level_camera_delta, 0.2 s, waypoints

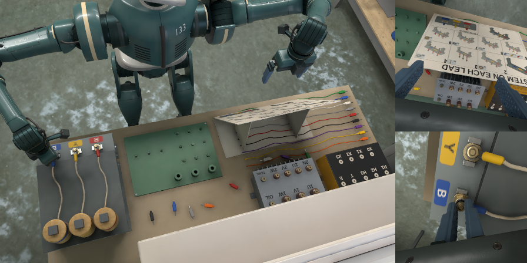R -389 1070 337, -2 100 9, 65 8 -75, 12. L 366 806 543, 0 100 0, 97 0 25, 110. Base. Camera 1987, 11 92 38, 99 -11 0

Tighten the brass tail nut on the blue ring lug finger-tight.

R500500500499554505495 L500500500 B500500500
